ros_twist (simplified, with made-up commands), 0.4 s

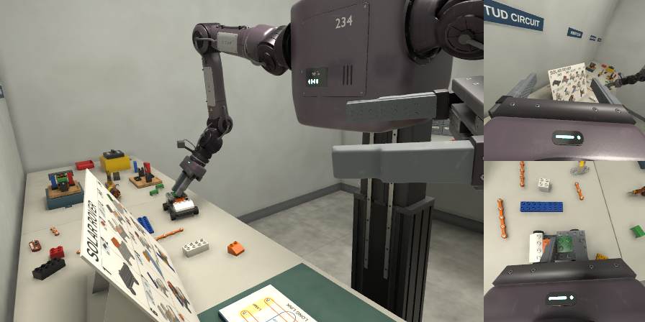R 278 -558 878, 64 -15 -76, -8 -99 13, 31. L 415 275 1189, 55 -83 -7, -81 -56 16, 110. Base. Camera 625 431 1233, -52 -82 -25, -84 55 -6

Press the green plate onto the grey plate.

right_twist: {linear: {x: -0.005, y: -0.008, z: -0.013}, angular: {x: 0.27, y: 0.00, z: 0.00}}
right_gripper: {position: 0.000}
left_twist: {linear: {x: 0.000, y: -0.001, z: 0.000}, angular: {x: 0.00, y: 0.00, z: 0.00}}
left_gripper: {position: 0.110}
cmd_vel: {linear: {x: 0.000, y: 0.000}, angular: {z: 0.000}}
